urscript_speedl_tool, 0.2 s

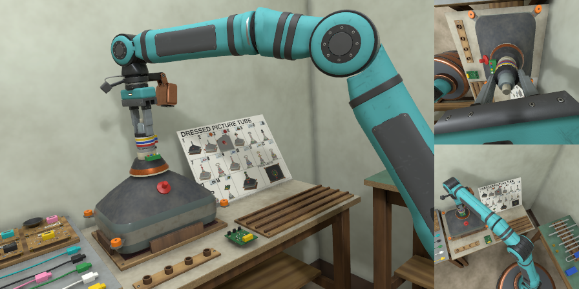R -225 127 926, 0 100 0, -71 1 71, 48. Camera 433, -2 20 98, 99 10 0

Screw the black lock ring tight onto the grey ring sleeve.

speedl(in_tool([0.002, 0.000, 0.000, 0.00, 0.00, 0.00]), a=5)
rq_move(106)
